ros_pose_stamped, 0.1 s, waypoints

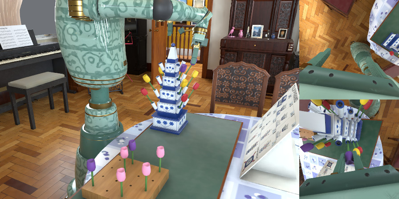R 491 -62 331, -14 -26 -96, -6 97 -25, 24. L 346 340 422, 0 0 -100, 1 -100 0, 110. Base. Camera 469 -1248 568, -14 93 -34, 99 16 1
right_pose: {position: {x: 0.4912, y: -0.0621, z: 0.3307}, orientation: {x: 0.021, y: -0.989, z: 0.129, w: 0.073}}
right_gripper: {position: 0.0236}
left_pose: {position: {x: 0.3462, y: 0.3403, z: 0.4222}, orientation: {x: 1.000, y: 0.004, z: -0.001, w: 0.000}}
left_gripper: {position: 0.1100}
base: {forward: 0.0000, left: 0.0000, turn_left: 0.000}

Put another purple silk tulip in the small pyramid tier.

right_pose: {position: {x: 0.4905, y: -0.0626, z: 0.3294}, orientation: {x: 0.022, y: -0.989, z: 0.128, w: 0.074}}
right_gripper: {position: 0.0386}
left_pose: {position: {x: 0.3462, y: 0.3400, z: 0.4223}, orientation: {x: 1.000, y: 0.000, z: 0.000, w: 0.000}}
base: {forward: 0.0000, left: 0.0001, turn_left: 0.000}
